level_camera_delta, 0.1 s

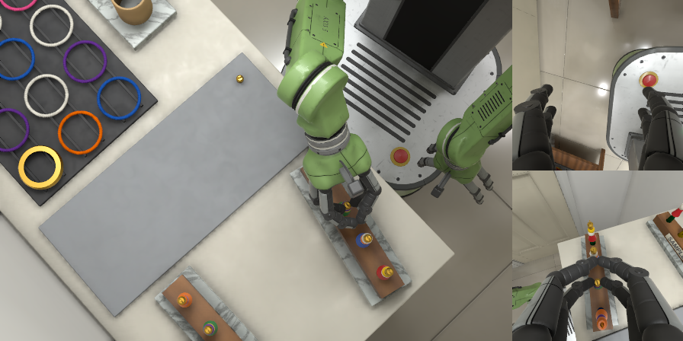R 139 1223 115, 28 76 -58, -90 0 -43, 0, tips 18 -6 146, 18 7 146, -18 11 147, -18 -13 146. L 427 1753 246, 18 98 -11, -79 20 57, 126, tips 18 74 147, 18 -74 147, -18 -74 147, -18 74 147. Base. Camera 2146, 0 99 14, 100 0 0

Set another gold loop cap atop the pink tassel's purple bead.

R500500499500505500500t500502499i500497498m500495498r500505498 B500500500
